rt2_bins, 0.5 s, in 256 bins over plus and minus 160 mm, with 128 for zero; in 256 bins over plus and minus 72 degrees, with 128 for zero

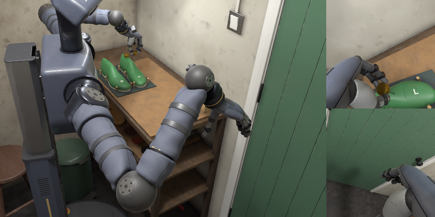R 449 -376 321, 0 0 -100, 100 0 0, 96, tips 15 -12 123, 21 106 124, 4 106 125, -13 107 122, -28 104 102. L 361 483 183, 0 0 -100, -86 -51 0, 16, tips 15 -30 124, 25 -61 125, 5 -61 125, -10 -43 56, -22 -42 51. Base. Camera 42 -1061 925, 25 78 -57, 96 -27 5

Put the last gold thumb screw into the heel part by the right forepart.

0 128 128 128 128 128 128 0 128 128 128 128 128 128 128 128 128 128 128 128 128 128 128 51 188 121 128 128 165 251 129 128 128 128 128 128 129 128 129 128 127 128 128 128 128 128 128 128
